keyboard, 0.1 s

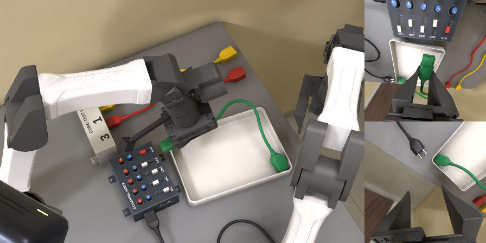R 264 1002 541, -2 100 0, -95 -2 31, 75. L -41 1002 532, 21 97 10, -33 -2 94, 25. Camera 1120, -3 87 50, 100 3 0

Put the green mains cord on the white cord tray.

L> d8 f10 s3 k1 q5 j1 x10
